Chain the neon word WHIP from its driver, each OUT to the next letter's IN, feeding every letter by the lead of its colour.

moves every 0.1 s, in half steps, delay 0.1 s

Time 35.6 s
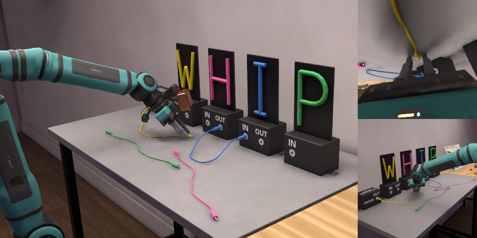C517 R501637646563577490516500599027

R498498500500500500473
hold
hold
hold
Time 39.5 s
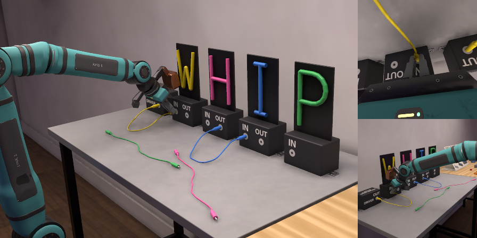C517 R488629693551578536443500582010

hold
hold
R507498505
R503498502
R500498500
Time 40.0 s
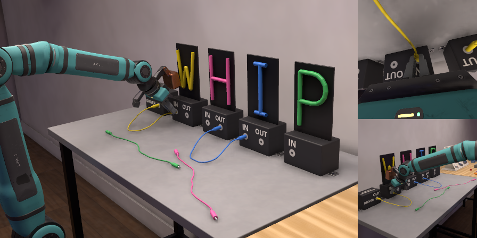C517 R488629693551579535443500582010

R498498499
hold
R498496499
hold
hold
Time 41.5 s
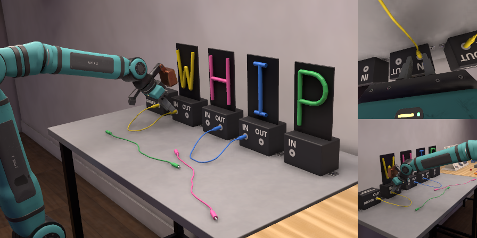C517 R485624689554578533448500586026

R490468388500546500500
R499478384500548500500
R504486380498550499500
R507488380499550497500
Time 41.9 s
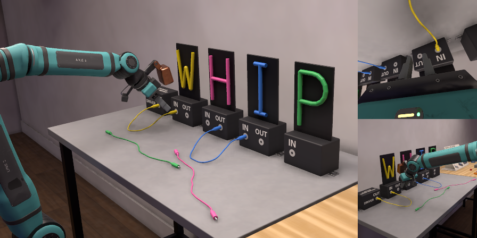C517 R484619674559578521468499595026

R505492379499550498500
R505494379498550498500
R505496378498550500500
R505498378498550500500
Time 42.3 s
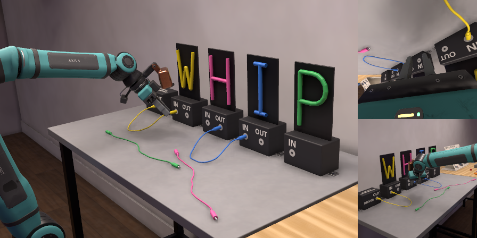C517 R485618652564577502498499600026

R504502380500550500500
R504506379500552500500
R502508378498552498500
R501510379498552498500
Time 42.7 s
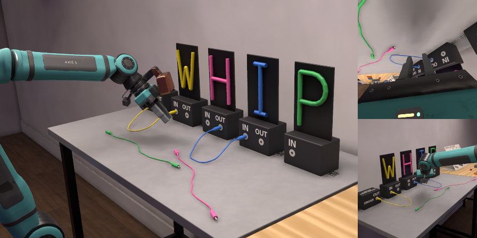C517 R486619633561577484526499597026

R501512380498550499500
R501514380498550501500
R501516380498550501500
R501520381498550501500
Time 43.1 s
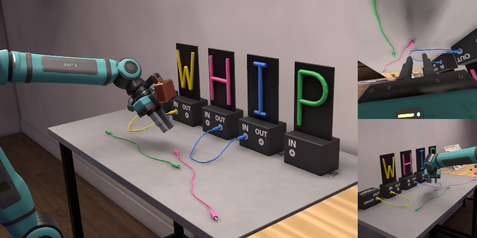C517 R486620616556577470548499587026

R499524381497548499500
R500526393497544500500
R498526412497536500500
R498522438500526500500
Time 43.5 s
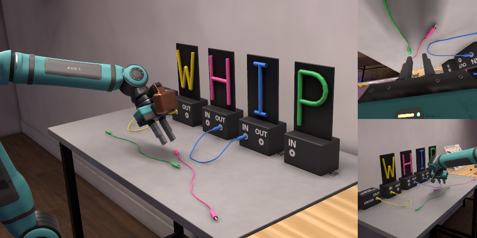C517 R486625595545577454572500570026

R499514460500516500500
R498508477
hold
hold
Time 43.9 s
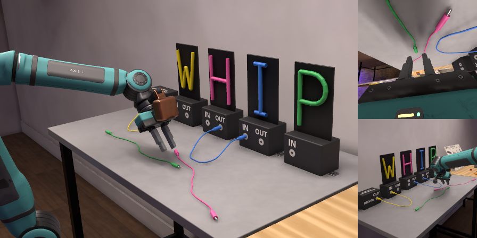C517 R486627589540577451578500563026

hold
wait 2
R506512487500504500500
R513526474500506500500
R519542467499508502500
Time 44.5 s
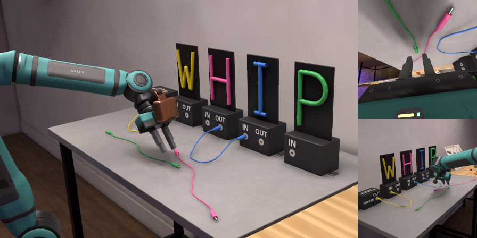C517 R487628588540577450578500562026

R519546466497508500500
R515542474
R509534482
R503522490
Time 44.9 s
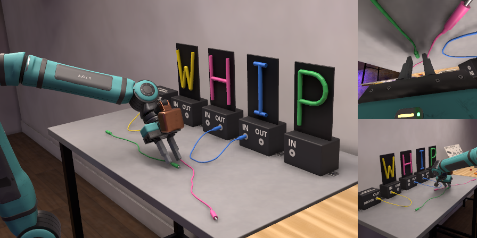C517 R490635583538577448581501559026

hold
hold
R498498499500500500474
hold
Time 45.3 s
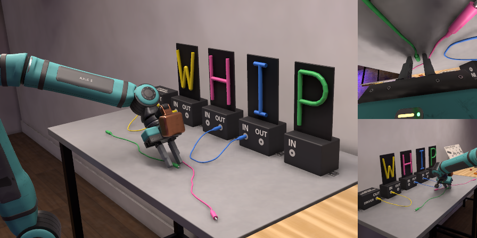C517 R490638582538576447581500559026

hold
hold
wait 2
R501476498501496498500
R503454492501488498500
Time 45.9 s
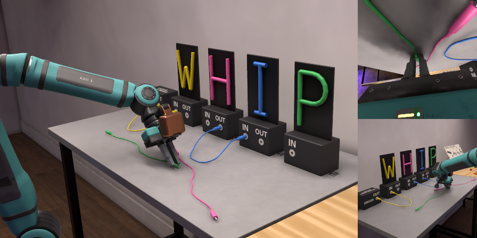C517 R490638582537576447581501559010

R507440480500478500500
R511442466500470500500
R519454451500462500500
R523466440501456499500
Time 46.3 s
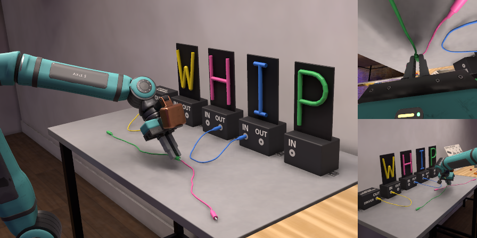C517 R492631579542577452575501566010

R523476433501452499500
R525482432499452499500
R530486434499452498500
R535486438499452498500
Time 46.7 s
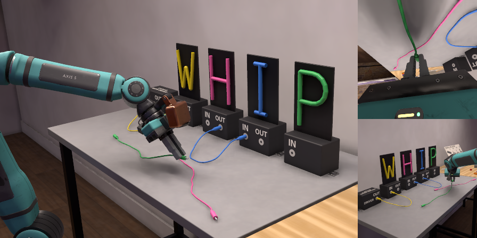C517 R496626568554577466553500585010

R546488443499452498500
R556488450499452498500
R570490460499452498500
R580492469499452498500
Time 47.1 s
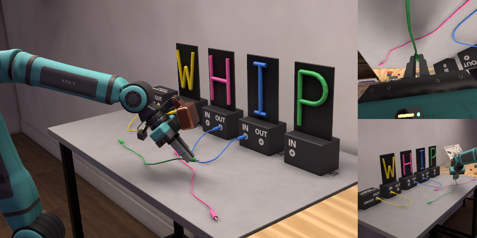C517 R504625559561577482529500596010

R591494478499452498500
R601496485500450498500
R612498494500450498500
R622500503500450498500
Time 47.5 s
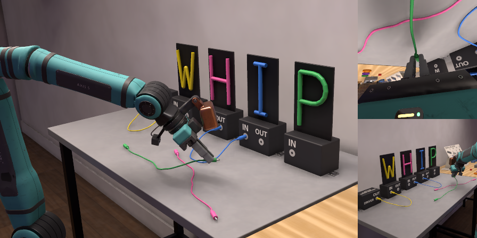C517 R519624556564577499502500600010

R630502508500452498500
R633504513500452498500
R635504517500452498500
R633506521500452500500
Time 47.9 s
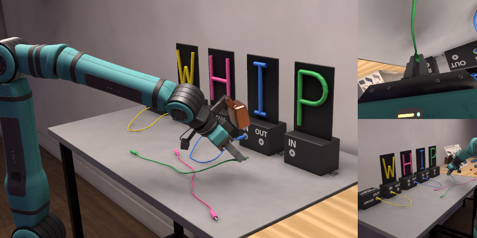C517 R540625557562577516475500597010

R627510529500454500500
R615514536501456498500
R588516537501466498500
R561514534501474498500
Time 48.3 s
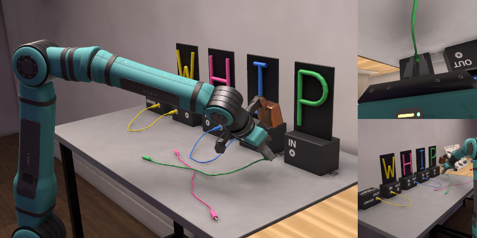C517 R559627560556577529454500589010

R534508525
R516502515501492498500
R507500507
R501498503500498500500
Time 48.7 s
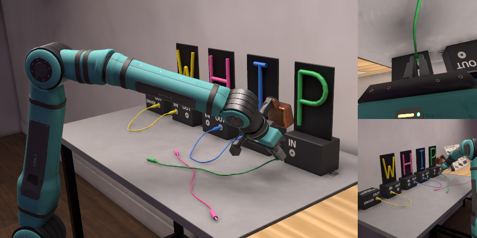C517 R567629565553577536444500583010

hold
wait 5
R498496503
hold
hold
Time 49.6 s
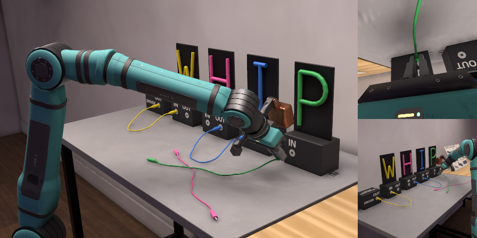C517 R568629565553577536443500582010

hold
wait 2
R509496508501498498500
R517496517
R521496519
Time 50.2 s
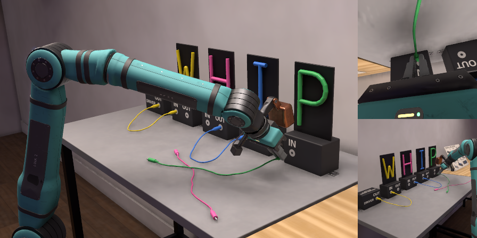C517 R568629566553577537443500582010

R517496517
R514494512
R512496511
R512496511
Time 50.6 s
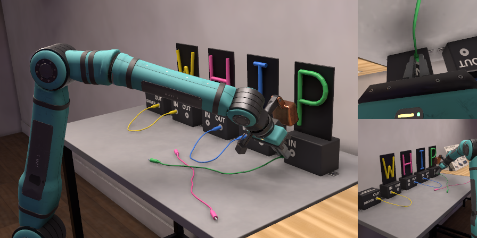C517 R572629568553576537442500582010

R512498511
R512496511
R515496513
R517496514
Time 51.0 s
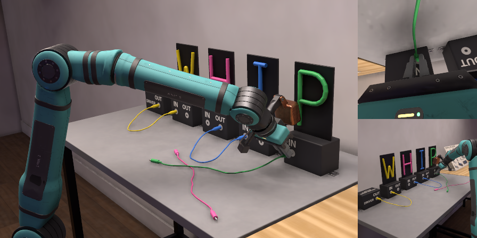C517 R573629569552577537442500582010

R517496514
hold
hold
R505496506
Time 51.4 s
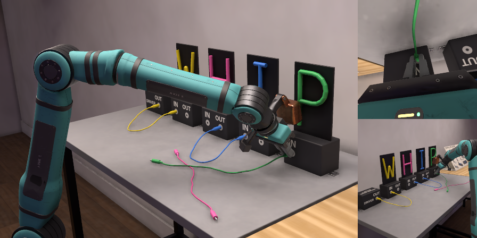C517 R574629570552577537442500582010

R500496503
R497496500
R496496499
hold
hold
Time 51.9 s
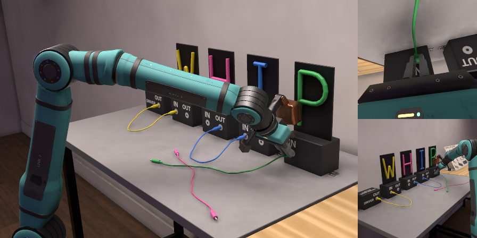C517 R574629570553577537443500582010

hold
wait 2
R496496502500498500516
hold
hold
